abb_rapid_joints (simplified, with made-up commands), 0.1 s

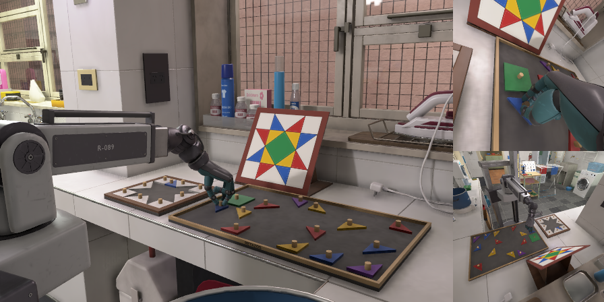R joints 4 82 43 -31 -58 56, 649 -115 897, 0 -1 -100, 65 -76 1, 6, tips 16 38 121, 24 60 122, 6 59 123, -9 30 73, -18 31 65. Torso joints 666. Base. Camera -388 -659 1307, 87 44 -21, 44 -90 -3
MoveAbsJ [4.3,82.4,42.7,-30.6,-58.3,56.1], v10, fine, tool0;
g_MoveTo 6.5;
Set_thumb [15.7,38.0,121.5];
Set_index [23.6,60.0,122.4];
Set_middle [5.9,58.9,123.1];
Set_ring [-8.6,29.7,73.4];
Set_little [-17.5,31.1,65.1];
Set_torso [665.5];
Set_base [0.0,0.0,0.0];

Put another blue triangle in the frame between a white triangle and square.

MoveAbsJ [4.4,83.3,41.7,-30.3,-59.0,55.5], v40, fine, tool0;
g_MoveTo 0.2;
Set_thumb [15.4,41.6,119.8];
Set_index [23.6,59.7,122.3];
Set_middle [5.9,55.4,121.8];
Set_ring [-8.7,29.4,71.3];
Set_little [-16.7,31.2,63.9];
